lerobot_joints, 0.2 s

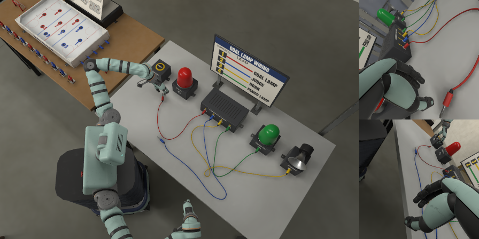R joints 105 94 -70 95 -71 96 87, 519 -297 142, 4 1 -100, 0 100 1, 28, tips 13 19 104, 18 60 105, 4 60 106. L joints 79 134 -65 122 143 -49 -17, 439 418 93, 3 5 -100, -86 51 0, 28, tips 13 -19 105, 17 -60 106, 3 -60 106. Torso joints 97. Base. Camera 503 -423 1526, 2 41 -91, 99 -10 -3
{"right_j1.pos": 104.8, "right_j2.pos": 94.3, "right_j3.pos": -69.5, "right_j4.pos": 94.9, "right_j5.pos": -71.2, "right_j6.pos": 96.2, "right_j7.pos": 86.5, "right_grip.pos": 35, "right_thumb_x.pos": 12.7, "right_thumb_y.pos": 18.9, "right_thumb_z.pos": 104.1, "right_index_x.pos": 17.7, "right_index_y.pos": 59.5, "right_index_z.pos": 105.3, "right_middle_x.pos": 3.9, "right_middle_y.pos": 60.0, "right_middle_z.pos": 105.6, "left_j1.pos": 78.6, "left_j2.pos": 134.1, "left_j3.pos": -65.2, "left_j4.pos": 122.2, "left_j5.pos": 143.5, "left_j6.pos": -48.9, "left_j7.pos": -16.8, "left_grip.pos": 35, "left_thumb_x.pos": 12.6, "left_thumb_y.pos": -18.9, "left_thumb_z.pos": 104.7, "left_index_x.pos": 17.4, "left_index_y.pos": -59.9, "left_index_z.pos": 105.7, "left_middle_x.pos": 3.2, "left_middle_y.pos": -59.7, "left_middle_z.pos": 105.6, "t1.pos": 97.4, "forward.pos": 0.0, "left.pos": 0.0, "turn_left.pos": 0.0}

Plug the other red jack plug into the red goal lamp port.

{"right_j1.pos": 104.9, "right_j2.pos": 94.2, "right_j3.pos": -69.5, "right_j4.pos": 94.8, "right_j5.pos": -71.2, "right_j6.pos": 96.2, "right_j7.pos": 86.6, "right_grip.pos": 35, "right_thumb_x.pos": 12.6, "right_thumb_y.pos": 18.9, "right_thumb_z.pos": 104.1, "right_index_x.pos": 17.7, "right_index_y.pos": 58.8, "right_index_z.pos": 105.3, "right_middle_x.pos": 4.3, "right_middle_y.pos": 60.0, "right_middle_z.pos": 105.5, "left_j1.pos": 79.9, "left_j2.pos": 136.6, "left_j3.pos": -68.7, "left_j4.pos": 122.8, "left_j5.pos": 145.2, "left_j6.pos": -47.9, "left_j7.pos": -20.2, "left_grip.pos": 35, "left_thumb_x.pos": 12.5, "left_thumb_y.pos": -19.0, "left_thumb_z.pos": 104.7, "left_index_x.pos": 17.4, "left_index_y.pos": -59.9, "left_index_z.pos": 105.7, "left_middle_x.pos": 3.6, "left_middle_y.pos": -59.8, "left_middle_z.pos": 105.5, "t1.pos": 97.4, "forward.pos": 0.0, "left.pos": 0.1, "turn_left.pos": 0.0}
